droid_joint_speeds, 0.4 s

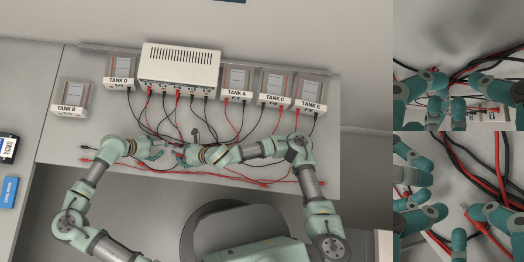R joints 65 14 -82 108 64 -72 -126, 478 145 42, 33 61 -72, -35 -63 -69, 25, tips 0 -21 146, 17 11 147, -17 11 147. L joints 87 54 -102 91 143 -63 -111, 518 206 51, 2 -64 -77, 85 41 -32, 26, tips 0 21 146, 18 -11 146, -18 -10 147. Torso joints 306. Base. Camera 250 121 1242, 24 -5 -97, -22 -97 0

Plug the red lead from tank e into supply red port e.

[0.01, 0.05, 0.00, 0.07, 0.01, -0.02, 0.03, 0.82, 0.000, 0.003, 0.000, 0.000, 0.000, 0.000, 0.001, -0.004, 0.000, 0.00, 0.00, 0.00, 0.00, 0.00, 0.00, 0.00, 0.82, 0.000, 0.000, 0.000, 0.000, 0.000, 0.000, 0.000, 0.000, 0.000, 0.000, 0.000, 0.000, 0.000]
